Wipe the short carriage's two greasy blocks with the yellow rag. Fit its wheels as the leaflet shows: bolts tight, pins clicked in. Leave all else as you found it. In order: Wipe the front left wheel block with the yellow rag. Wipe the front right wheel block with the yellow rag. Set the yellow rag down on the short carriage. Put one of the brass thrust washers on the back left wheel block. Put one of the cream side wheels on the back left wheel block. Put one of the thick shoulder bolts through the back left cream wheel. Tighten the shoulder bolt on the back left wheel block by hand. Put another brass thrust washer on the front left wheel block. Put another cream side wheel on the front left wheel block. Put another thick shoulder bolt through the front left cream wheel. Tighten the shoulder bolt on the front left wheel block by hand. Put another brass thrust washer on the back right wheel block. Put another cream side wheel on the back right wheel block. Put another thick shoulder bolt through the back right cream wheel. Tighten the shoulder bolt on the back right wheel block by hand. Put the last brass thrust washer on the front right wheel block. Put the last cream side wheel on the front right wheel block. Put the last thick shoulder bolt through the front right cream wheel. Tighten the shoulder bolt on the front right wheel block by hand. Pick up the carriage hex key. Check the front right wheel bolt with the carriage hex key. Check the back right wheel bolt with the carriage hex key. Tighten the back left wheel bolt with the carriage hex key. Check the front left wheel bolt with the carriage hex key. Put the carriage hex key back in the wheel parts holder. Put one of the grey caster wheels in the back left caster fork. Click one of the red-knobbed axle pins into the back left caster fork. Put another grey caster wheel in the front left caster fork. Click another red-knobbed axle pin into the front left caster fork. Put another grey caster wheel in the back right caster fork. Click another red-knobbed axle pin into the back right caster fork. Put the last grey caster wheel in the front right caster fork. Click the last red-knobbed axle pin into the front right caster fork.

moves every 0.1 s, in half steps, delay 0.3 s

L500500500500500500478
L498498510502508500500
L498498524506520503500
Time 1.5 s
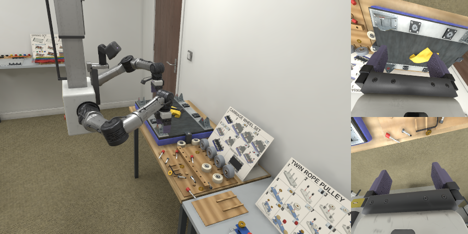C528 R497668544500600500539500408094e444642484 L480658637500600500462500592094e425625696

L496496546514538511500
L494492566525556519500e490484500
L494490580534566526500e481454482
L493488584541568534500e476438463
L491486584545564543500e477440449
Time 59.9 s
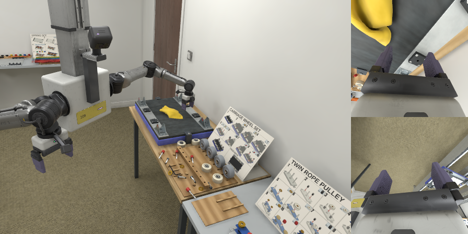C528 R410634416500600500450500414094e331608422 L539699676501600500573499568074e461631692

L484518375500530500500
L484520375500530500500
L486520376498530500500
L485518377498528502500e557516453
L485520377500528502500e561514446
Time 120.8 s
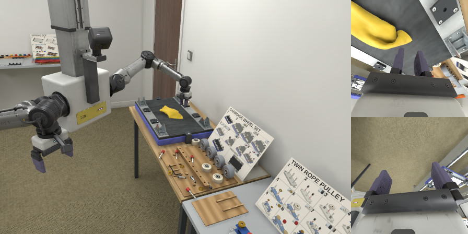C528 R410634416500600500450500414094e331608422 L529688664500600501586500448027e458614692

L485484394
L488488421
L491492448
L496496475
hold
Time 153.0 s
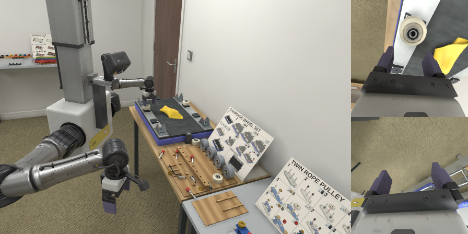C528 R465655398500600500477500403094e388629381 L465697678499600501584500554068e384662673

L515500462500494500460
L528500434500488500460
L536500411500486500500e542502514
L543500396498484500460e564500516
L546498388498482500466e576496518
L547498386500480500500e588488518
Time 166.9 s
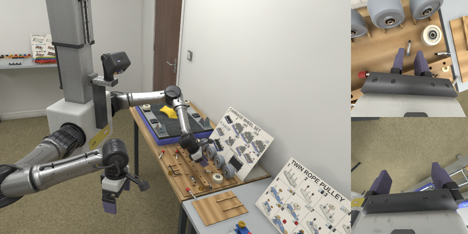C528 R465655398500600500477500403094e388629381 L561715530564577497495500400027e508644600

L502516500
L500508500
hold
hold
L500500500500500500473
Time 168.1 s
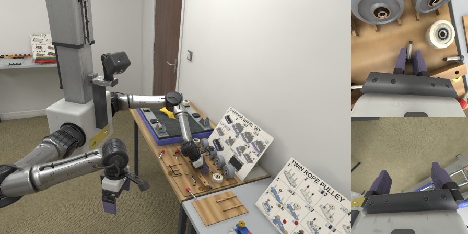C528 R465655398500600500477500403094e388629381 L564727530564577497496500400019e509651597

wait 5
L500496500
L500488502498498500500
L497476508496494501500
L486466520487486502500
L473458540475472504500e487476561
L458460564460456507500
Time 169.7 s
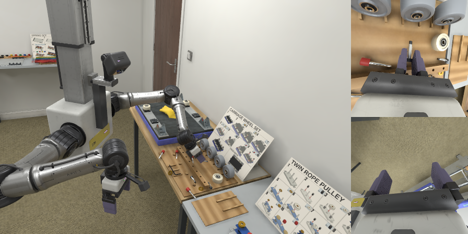C528 R465655398500600500477500403094e388629381 L557717540562578495522477405015e504648617

L436470596450428515500
L436470598454426516500
L436470598457422515500
L434470598461420515500
L434470598463420516500
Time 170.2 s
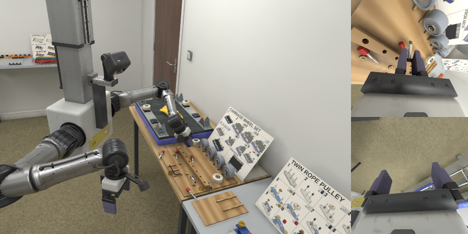C528 R465655398500600500477500403094e388629381 L538708568556583494577446466015e487651647

L436470598467420514500
L435470600469418513500
L433470600474416512500
L433472600478414508500
L433478602481412507500
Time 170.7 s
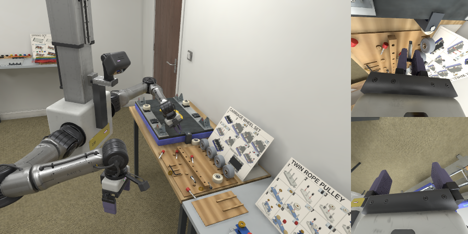C528 R465655398500600500477500403094e388629381 L522700592548588499581456538015e463653667

L433486602485412505500e398520524
L433492602489412504500e406528516
L433494602494410501500e408526512
L433496600498410498500e409520508
L433498602503412494500e412518503
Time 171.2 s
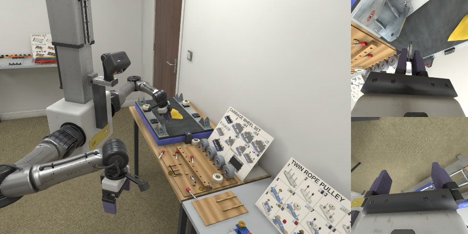C528 R465655398500600500477500403094e388629381 L502693621535593515522477595015e435656678

L433498602508412489500e413498499
L433498602513412486500e413470497
Re502498500 L435494602517414483500e420440492
L435494602522416480500e427426487
L433494600527420476500e434418482
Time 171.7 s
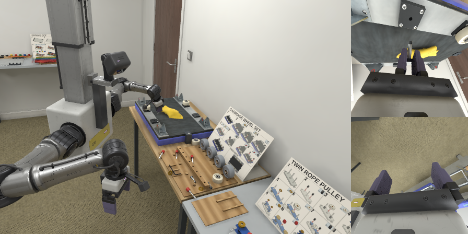C528 R465655398500600500477500403094e388629381 L484692648518592536444480581015e410661679

L436496594529426473500e442440482
L444500585531434473500
L456506565526450478500
L472510542517468485500
L486508522510484492500
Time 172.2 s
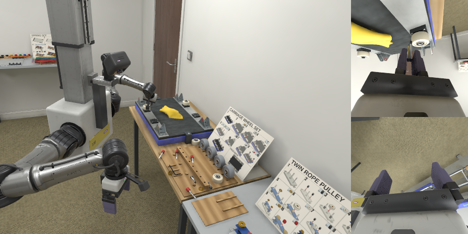C528 R465655398500600500477500403094e388629381 L468690673501581558403485521015e391644675

hold
hold
hold
hold
L500506500
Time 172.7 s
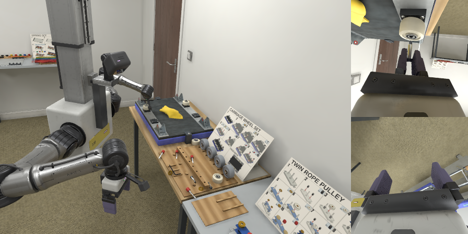C528 R465655398500600500477500403094e388629381 L459692686490571570401500487015e386643674

L500512502498500502500
L500514502
L500512500
L500510500
L500508500
hold
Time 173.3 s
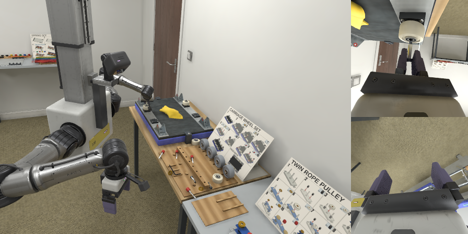C528 R465655398500600500477500403094e388629381 L459694686490571569401499487015e387643674

hold
hold
L500502500
L500506500
L500512500
L500516500
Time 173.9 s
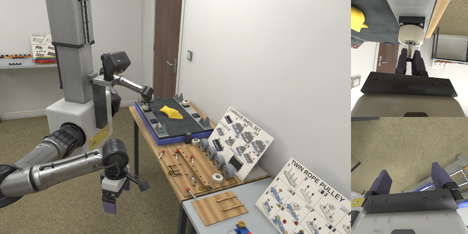C528 R465655398500600500477500403094e388629381 L459696686490571569401499487015e387643674

L500514500
L500510500
hold
hold
hold
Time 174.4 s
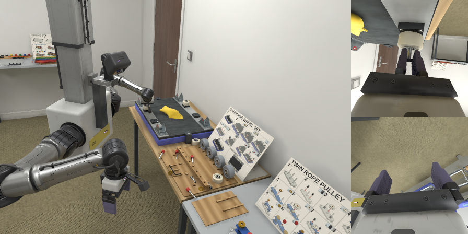C528 R465655398500600500477500403094e388629381 L459699686490571569401499487015e388643674

L500500500500500500512
hold
hold
hold
hold
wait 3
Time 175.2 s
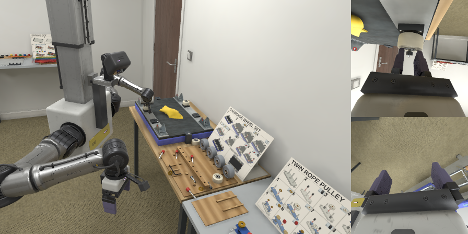C528 R465655398500600500477500403094e388629381 L459699686490571569401499487025e388643675

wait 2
L500498500
hold
L500492500498498498500
L500484500497496495500
L500480502490486488500
L500480502480474478500
L500486502469460468500e469540494
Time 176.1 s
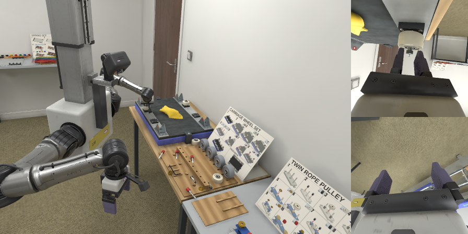C528 R465655398500600500477500403094e388629381 L459699686490572569401500486027e388643674

L499494504460450460500
L499500504456442462500
L500500502455436466500
L500498502456436472500e491540496
L500498502455438480500e496524497
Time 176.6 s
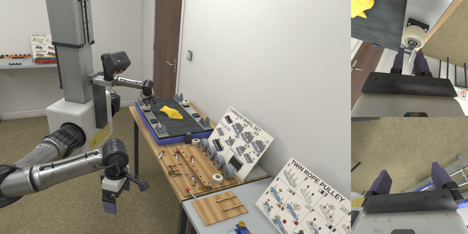C528 R465655398500600500477500403094e388629381 L459694686493589544414517452027e382651673

Re500502498 L500498502462448487500e496498501
L500498500473462491500
L500500500485478495500
hold
hold
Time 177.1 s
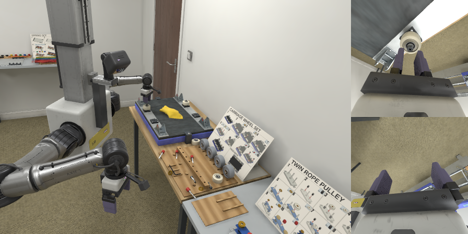C528 R465655398500600500477500403094e388628381 L459694687499600505456503410027e380657672

hold
L500500500500500500500
L500506500500500500497
L500514500
L500524500
L500530502
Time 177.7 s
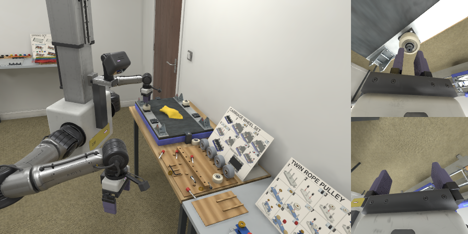C528 R465655398500600500477500403094e388629381 L459694687500600500462500408027e379658672

L500528502
L500520500
L500512500
hold
hold
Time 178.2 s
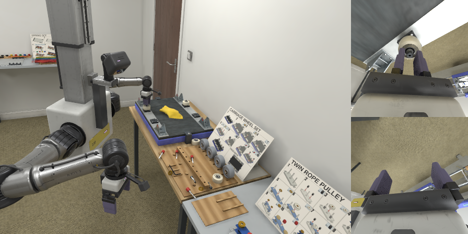C528 R465655398500600500477500403094e388629381 L459700687500600500462500408024e379658672

hold
L500500500500500500476
hold
hold
hold
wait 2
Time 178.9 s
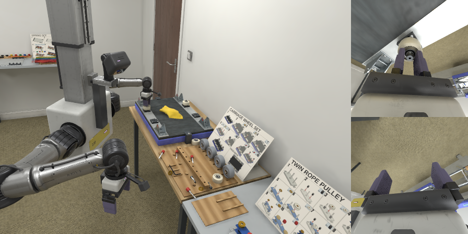C528 R465655398500600500477500403094e388629381 L459702687500600500462500408021e379658672

L502500500500520500500
L502500500500554500500e498504500
L502500500500586500500
L500500500500608500500e500500500
L500500500500616500500
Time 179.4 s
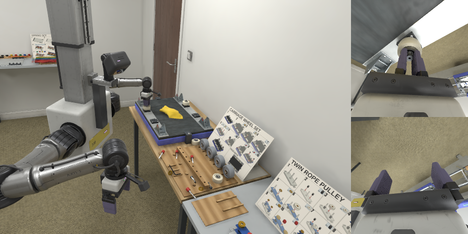C528 R465655398500600500477500403094e388629381 L459702687500600500456500410015e379658672

L500500500500618500500e500498500
L500500500500620500500
L500500500500620500500e502500500
L500500500500620500500
L500500500500620500500e502500500
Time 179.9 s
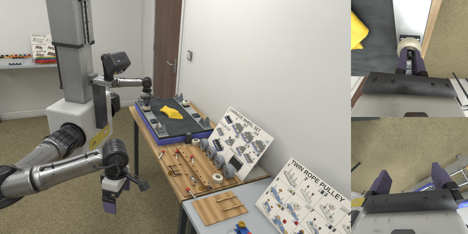C528 R465655398500600500477500403094e388629381 L459702687500600500401500484015e379658672

L500500500500620500500
L500500500500618500500e502498500
L500500500500620500500
L500500500500620500500e502498500
L500500502500620500500e500502500
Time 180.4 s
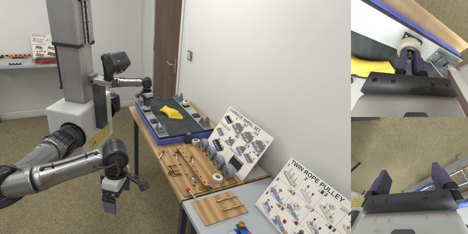C528 R465655398500600500477500403094e388629381 L459702687500600500434500575015e379657672

L500500502500620500500
L500500502500620500500e502500500
L500500502500618500500
L500500502500618500500e500500500
L500500502502620500500
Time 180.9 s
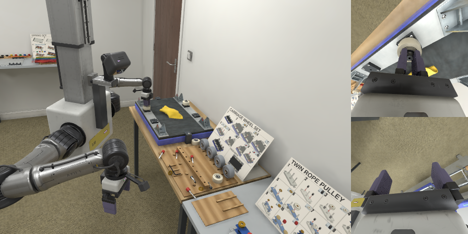C528 R465655398500600500477500403094e388630381 L459702687500600500549500587015e379656672

L500500502502620500500e502500500
L500500502500620500500
L500500502500614500500e502500500
L500500502500604500500
L500500502500576500500
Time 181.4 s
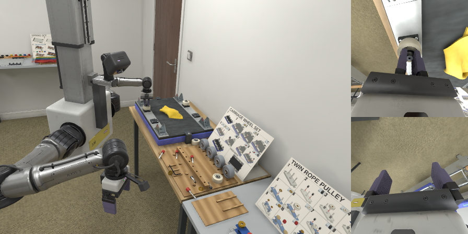C528 R465655398500600500477500403094e388629381 L459702687500600500600500495015e379656672

L500500502500536500500e502502500
hold
hold
hold
L500500502500500500510
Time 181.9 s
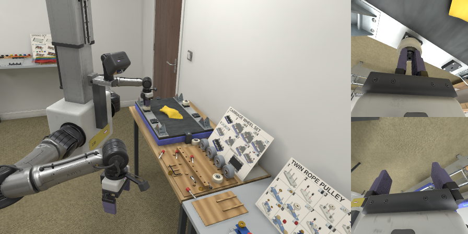C528 R465655398500600500477500403094e388630381 L459702687500600500567500426015e379655672

L500500500500494500508
L500500500500462500500
L500500500500426500500e502502500
L500500502500400500500
Re500498500 L500500502500386500500e500506500
L500500502500382500500
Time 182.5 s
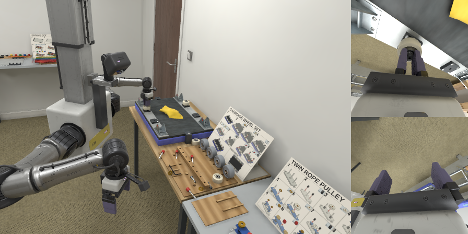C528 R465655398500600500477500403094e388630381 L459702687500600500575500434015e379655672

L500500502500380500500e502502500
L500500500500380500500e502504500
L500500498500380500500e502504500
L500500498500380500500e502502500
L500500500500380500500e502502500
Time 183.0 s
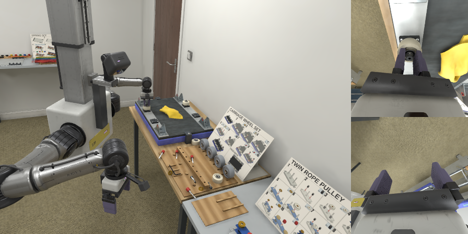C528 R465655398500600500477500403094e388630381 L459702687500600500595500530023e379656672

L500500502500380500500e502502500
L500500500500380500500e502502500
L500500500500382500500e502502500
L500500500500382500500e502502500
L500500500500380500500e502502500
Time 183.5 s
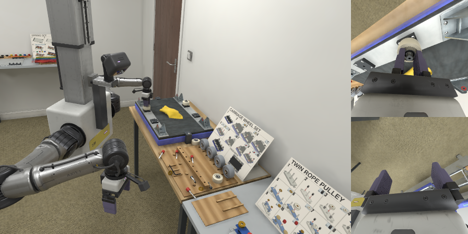C528 R465655398500600500477500403094e388630381 L459702687500600500514500599023e379657672

L500500500500380500500e502504500
L500500500500380500500
L500500500500380500500e500504500
L500500500500380500500
L500500500500382500500e502506500
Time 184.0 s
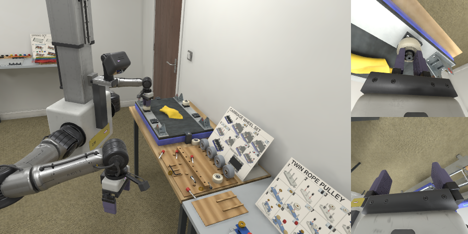C528 R465655398500600500477500403094e388629381 L459702687500600500417500556023e379658672

L500500500500380500500
L500500500500382498500e500504500
Re500498500 L500500500500392498500e498508500
L500500500500408500500
L500500498500444500500
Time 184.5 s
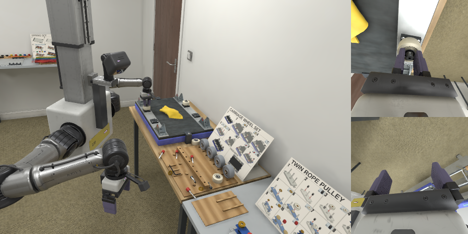C528 R465655398500600500477500403094e388629381 L459702687499600500413500451023e379658672

L500502500500480500500
hold
hold
L500500500500500500477
hold
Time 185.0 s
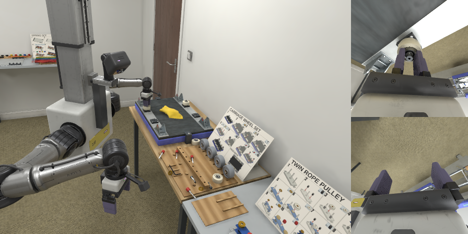C528 R465655398500600500477500403094e388629381 L459702687500600500462500408023e379659672

hold
hold
hold
hold
hold
hold
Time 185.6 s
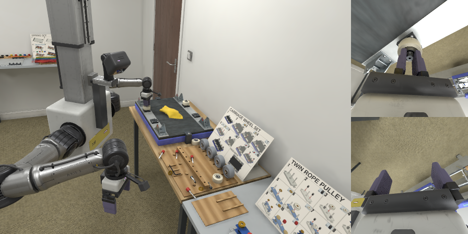C528 R465655398500600500477500403094e388629381 L459702687500600500462500408015e379659672

L500500500500506500500
L500500500500538500500e502504500
L500500500500572500500
L500500500500598500500e498498500
L500500500500612500500
L500500500500618500500e498496500
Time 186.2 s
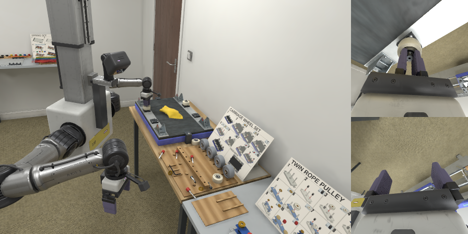C528 R465655398500600500477500403094e388629381 L459702687500600500451500413015e379659672

L500500500500620500500e500502500
L500500500500620500500
L500500500500620500500e500498500
L500500500500620500500
L500500500500620500500e502500500
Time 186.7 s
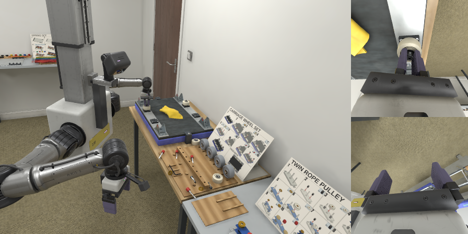C528 R465655398500600500477500403094e388629381 L459702687500600500401500484015e379658672

L500500500500620500500
L500500500500618500500e502502500
L498500500500620500500
L498500500500620500500e498496500
L498500500500620500500
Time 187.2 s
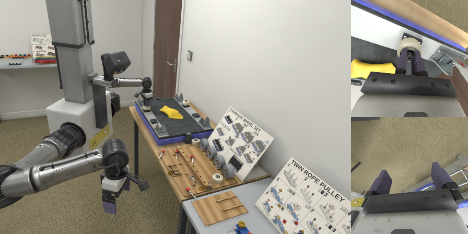C528 R465655398500600500477500403094e388629381 L459702687500600500453500588015e379657672

L500500500500620500500e500500500
L500500500500620500500
L500500500500618500500e500500500
L500500502500618500500
L500500502500620500500e502500500
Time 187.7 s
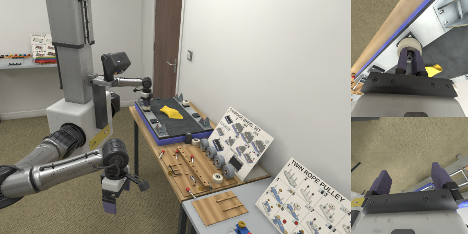C528 R465655398500600500477500403094e388629381 L459702687500600500558500581015e379656672

L500500502500620500500
L500500502500618500500e502500500
L500500502500608500500
L500500500500592500500e500500500
L500500500500556500500
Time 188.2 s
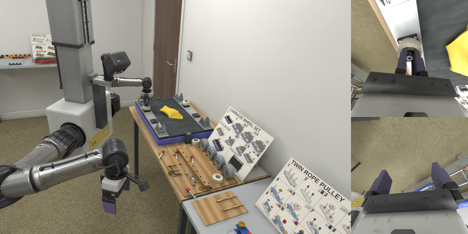C528 R465655398500600500477500403094e388629381 L459702687500600500599500483015e379656672

hold
hold
L500500500500500500500
hold
L500500500500500500510
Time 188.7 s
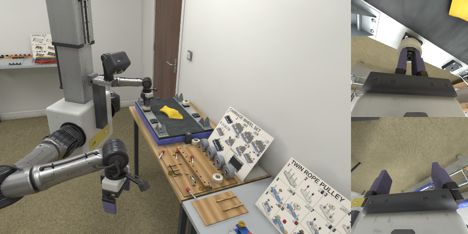C528 R465655398500600500477500403094e388629381 L459702687500600500568500426015e379656672

L500500500500500500508
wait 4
L500500500500494500500
L500500500500464500500
L500500500500428500500e500502500
L500500500500400500500e502506500
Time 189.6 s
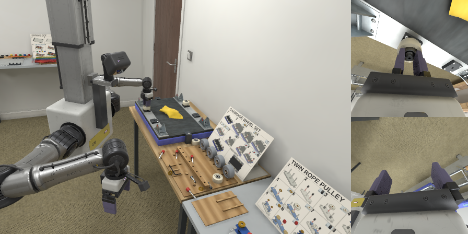C528 R465655398500600500477500403094e388629381 L459702687500600500568500426023e379656672

L500500500500388500500e502504500
L500500500502382500500e502502500
L500500500502380500500
Re500500498 L500500500500380500500e500504500
L500500500500382500500
